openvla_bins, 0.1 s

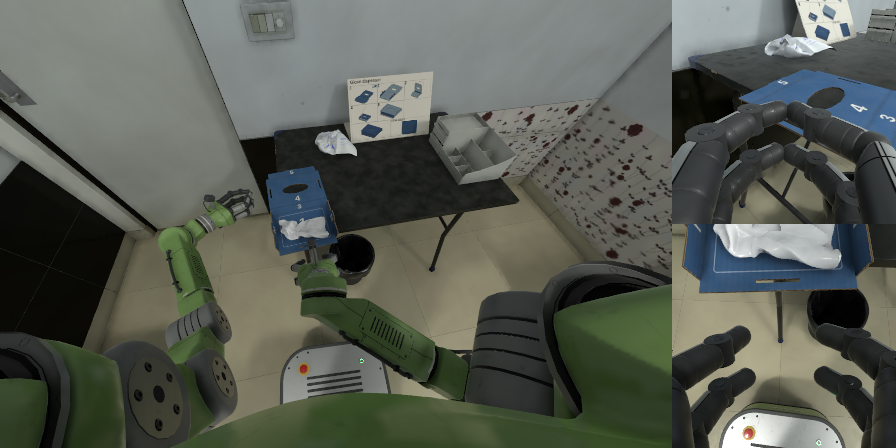R -59 118 643, -15 -4 99, 97 -22 14, 46, tips 18 -31 146, 18 31 146, -18 31 146, -18 -31 146. L -312 -96 805, 59 -58 57, 81 49 -33, 0, tips 18 8 146, 18 -5 146, -18 -6 146, -18 6 146. Base. Head -7 56. Camera 1416, 0 -56 -83

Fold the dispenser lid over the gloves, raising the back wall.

128 128 129 128 128 128 93 128 128 128 128 128 128 128 128 128 128 128 128 128 128 129 128 128 128 0 128 128 128 128 128 128 128 128 128 128 128 128 143 132 128 128 128
